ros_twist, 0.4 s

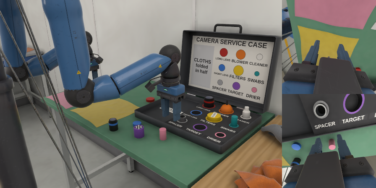R 377 -317 80, 0 0 -100, 0 -100 0, 44. L 336 180 104, 0 0 -100, 100 0 0, 51. Base. Camera -256 -894 498, 61 71 -36, 74 -67 -6

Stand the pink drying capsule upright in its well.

right_twist: {linear: {x: -0.114, y: -0.004, z: -0.005}, angular: {x: 0.00, y: 0.00, z: 0.01}}
right_gripper: {position: 0.044}
left_twist: {linear: {x: 0.000, y: 0.000, z: 0.000}, angular: {x: 0.00, y: 0.00, z: 0.00}}
left_gripper: {position: 0.051}
cmd_vel: {linear: {x: 0.000, y: 0.000}, angular: {z: 0.000}}
